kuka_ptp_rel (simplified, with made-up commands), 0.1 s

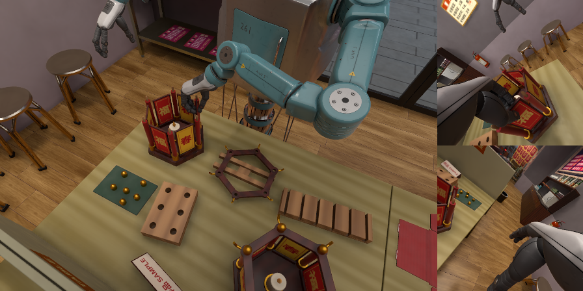R joints 18 104 -24 133 63 -46 54, 400 -380 1035, 0 0 -100, 100 0 0, 96, tips 15 -12 123, 24 105 124, 6 106 125. L joints 77 24 -90 121 43 -68 50, 384 -27 959, 3 2 -100, -63 78 0, 2, tips 15 -37 125, 24 -55 125, 7 -53 126. Torso joints 343. Base. Camera 762 377 1500, -47 -38 -80, -66 75 3

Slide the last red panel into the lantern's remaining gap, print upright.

L: PTP_REL {A1 -0.30, A2 0.02, A3 -0.17, A4 -0.11, A5 -0.39, A6 0.18, A7 0.00}
L: GRIP(0.0)
